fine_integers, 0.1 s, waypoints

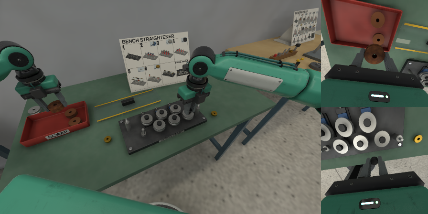R 511 -31 132, 0 1 -100, 60 -80 -1, 20. L 418 508 145, 0 -1 -100, 59 -81 1, 53. Camera 133 18 526, 68 13 -72, 19 -98 0
51065,-3069,13246,-29759,-9900,0,1973,41781,50810,14462,29774,9706,-54,5310

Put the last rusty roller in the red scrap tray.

51032,-3151,13215,-29773,-9922,-138,773,41585,58587,13583,29795,9880,-106,4013
